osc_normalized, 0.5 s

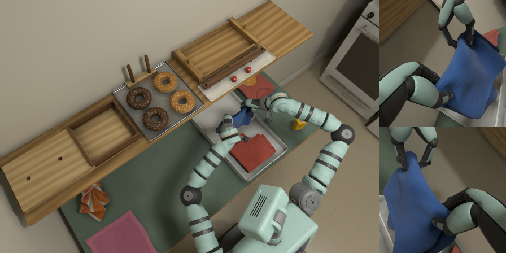R 573 -337 248, 16 7 -98, 91 37 17, 3, tips 17 36 102, 19 53 105, 4 49 106. L 575 -215 247, 20 -14 -97, -76 60 -24, 2, tips 17 -35 103, 15 -52 106, 3 -49 105. Base. Camera 187 306 1473, 36 -27 -89, -62 -79 -1

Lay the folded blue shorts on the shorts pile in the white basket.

[-0.017, -0.139, -0.014, 0.000, 0.000, 0.000, 1.00, 0.000, 0.000, 0.000, 0.000, 0.000, 0.000, 0.000, 0.000, 0.000, -0.011, -0.139, -0.011, 0.001, 0.010, -0.014, 1.00, 0.000, 0.000, 0.000, 0.000, 0.000, 0.000, 0.000, 0.000, 0.000, 0.000, 0.000, 0.000]
